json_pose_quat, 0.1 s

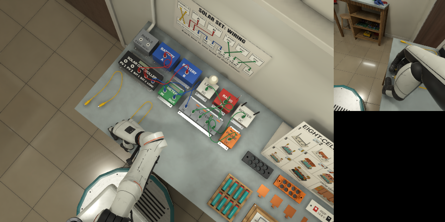R 343 297 1, -38 0 -93, 1 100 -1, 10, tips 24 44 155, 25 89 157, 9 61 105, -14 57 94, -31 56 84. Base. Camera 441 90 1404, 12 11 -99, 72 -70 1
{"arm": {"position": [0.343, 0.297, 0.001], "rotation": [0.192, -0.007, -0.981, 0.001], "gripper": 0.010, "thumb": [0.024, 0.044, 0.155], "index": [0.025, 0.089, 0.157], "middle": [0.009, 0.061, 0.105], "ring": [-0.014, 0.057, 0.094], "little": [-0.031, 0.056, 0.084]}, "base": [0.000, 0.000, 0.000]}

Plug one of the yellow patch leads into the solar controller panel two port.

{"arm": {"position": [0.357, 0.297, 0.001], "rotation": [0.191, -0.007, -0.981, 0.001], "thumb": [0.024, 0.044, 0.154], "middle": [0.009, 0.062, 0.105], "ring": [-0.014, 0.057, 0.093], "little": [-0.031, 0.056, 0.083]}}
